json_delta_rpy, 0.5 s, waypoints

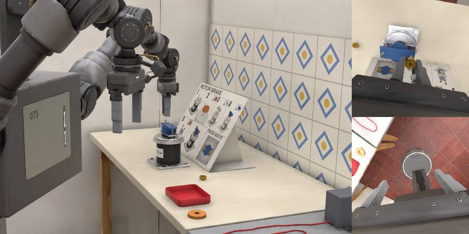R 314 45 336, 0 0 -100, 0 -100 0, 110. L 152 855 194, 0 0 -100, -54 84 0, 23. Camera 785 -1153 621, -28 94 -21, 96 29 1

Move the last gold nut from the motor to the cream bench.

{"right": {"position": {"x": -0.3, "y": -0.7, "z": 0.1}, "rotation": {"roll": 0.1, "pitch": 0.0, "yaw": 0.1}}, "left": {"position": {"x": 28.4, "y": -95.8, "z": 10.0}, "rotation": {"roll": -0.3, "pitch": 0.2, "yaw": -28.4}, "grip": 0.10}}
